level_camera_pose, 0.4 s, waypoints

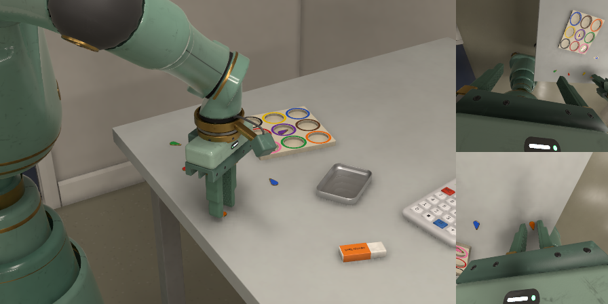R -28 634 899, -1 100 -1, -53 -2 -85, 22. L -78 398 1278, 0 100 0, 31 0 -95, 110. Camera 654, -2 52 85, 100 3 0
R493658475499600499447498415022 L480599569500600500531500405110

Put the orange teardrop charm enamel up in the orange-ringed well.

R493661475499600499447499415016
